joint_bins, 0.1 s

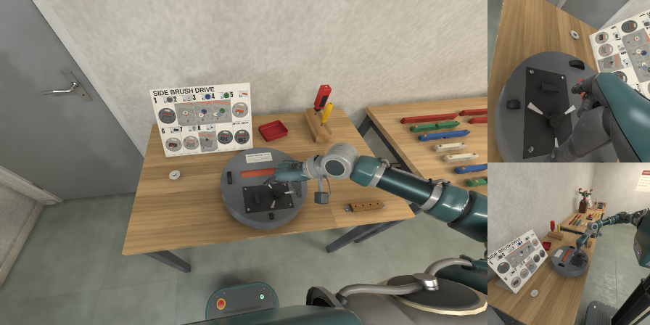R joints 24 72 -45 122 78 -46 -22, 403 -183 934, 1 1 -100, 50 86 1, 72, tips 15 -12 123, 16 105 124, 6 44 78, -10 40 71, -22 39 63. Torso joints 780. Base. Camera 125 -16 1492, 58 -8 -81, -14 -99 0

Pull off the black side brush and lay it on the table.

128 128 128 127 128 128 127 186 128 130 128 128 125 128 128 128 128 128 128 126 128 128 128 128 128 128 128
